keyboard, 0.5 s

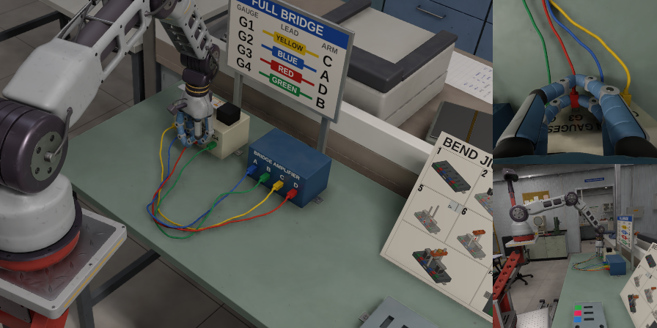R -74 1087 1385, -6 100 -6, -72 0 69, 0, tips 18 -3 146, 18 5 148, -18 11 146, -18 -13 146. Base. Camera 1141, 4 64 77, 100 -6 0

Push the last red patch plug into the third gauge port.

> d8 r1 w10
